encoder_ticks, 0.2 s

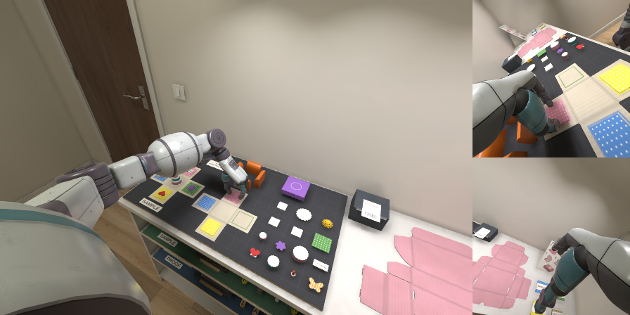R joints 80 70 -32 111 -107 94 -150, 631 -441 534, 0 0 -100, 100 0 0, 119, tips 21 -14 152, 30 130 154, 6 130 155. L joints 47 57 -36 74 100 -76 -82, 644 473 35, 0 0 -100, -17 99 0, 19, tips 21 -30 153, 23 -84 155, 9 -55 83. Torso joints 532. Base. Head 39 37. Camera 141 55 723, 62 51 -60, 63 -77 0
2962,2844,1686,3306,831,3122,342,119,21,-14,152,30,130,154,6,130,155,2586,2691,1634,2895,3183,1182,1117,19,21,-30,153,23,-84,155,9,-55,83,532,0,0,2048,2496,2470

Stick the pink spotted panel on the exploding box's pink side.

2962,2844,1686,3306,831,3122,342,119,21,-14,152,30,130,154,6,130,155,2586,2692,1634,2897,3182,1182,1118,25,22,-27,153,22,-90,155,9,-54,89,532,0,0,2048,2495,2470
